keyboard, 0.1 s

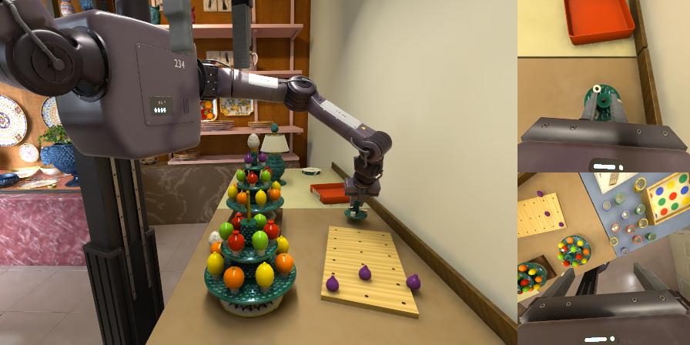R -45 -62 315, 0 100 0, -40 0 -92, 110. L 357 355 901, 9 82 56, 99 0 -15, 22. Base. Camera 1290, -1 25 97, 100 2 0

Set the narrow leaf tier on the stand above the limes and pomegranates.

L> a22 r5 s8 q3 x22
